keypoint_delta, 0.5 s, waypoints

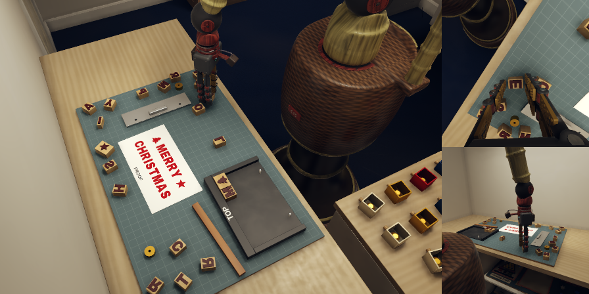R -35 843 846, 1 100 0, -42 0 -91, 43. Base. Camera 887, 0 80 60, 100 0 0

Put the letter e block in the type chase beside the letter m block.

R500500500493499487505499512 B500500500
